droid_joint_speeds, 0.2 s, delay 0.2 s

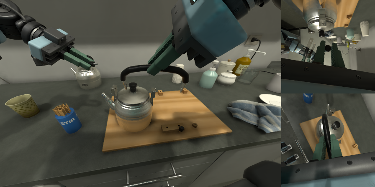R joints 151 44 -71 123 -73 85 13, 363 -103 284, 54 37 -75, 84 -34 43, 13. L joints 136 31 -91 70 -27 79 103, 530 65 252, -18 -80 -57, 89 -38 26, 16. Torso joints 443. Base. Head -15 34. Camera 179 -23 347, 80 -21 -56, -26 -97 0

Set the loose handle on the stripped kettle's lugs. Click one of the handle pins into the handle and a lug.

[-0.04, -0.29, -0.18, -0.24, -0.29, -0.08, -0.04, 1.00, 0.02, 0.00, 0.00, 0.01, 0.00, -0.01, 0.01, 1.00, -0.003, 0.000, 0.000, 0.00, 0.00, 0.00]
